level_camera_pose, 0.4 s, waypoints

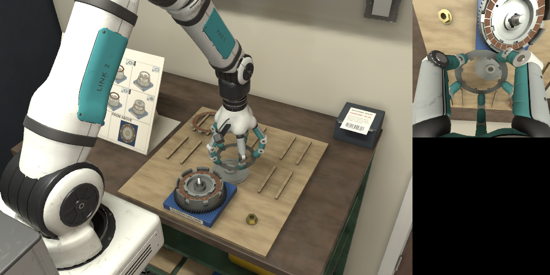R 39 723 835, 1 100 0, -18 0 98, 88, tips 0 -52 146, 53 -17 146, 32 42 147, -30 41 146, -49 -17 146. Base. Camera 845, -3 63 78, 100 5 0
R510681459501600500482500598088t500500500i500500500m500500500r500500500l500500500 B500500500

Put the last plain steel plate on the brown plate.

R490680447500600501491500600073t500513497i484505497m487484496r511484495l519507496
